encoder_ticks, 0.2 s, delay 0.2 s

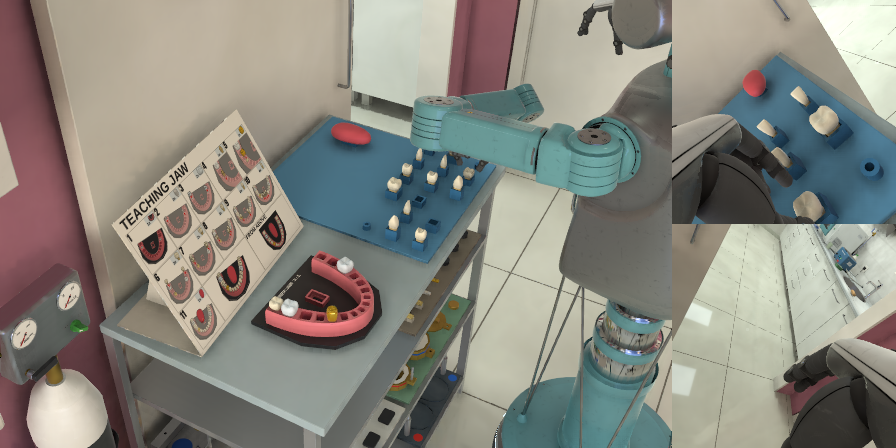R joints 68 74 -28 136 73 -104 61, 400 -330 272, 0 0 -100, 98 -20 0, 96, tips 15 -12 123, 21 106 124, 4 106 125. L joints 92 17 -103 113 47 -96 118, 455 48 63, 0 0 -100, -95 -32 0, 20, tips 15 -22 125, 15 -71 126, 6 -44 74. Torso joints 303. Base. Camera -481 1337 1133, 57 -53 -63, -68 -74 1
2818,2888,1729,3601,2881,866,2742,96,15,-12,123,21,106,124,4,106,125,3098,2238,871,3336,2579,953,3395,20,15,-22,125,15,-71,126,6,-44,74,303,0,0,2048

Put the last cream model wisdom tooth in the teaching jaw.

2819,2888,1729,3601,2881,866,2742,96,15,-12,123,21,106,124,4,106,125,3074,2236,854,3320,2549,969,3401,8,15,-29,125,15,-62,126,6,-44,74,303,0,0,2048
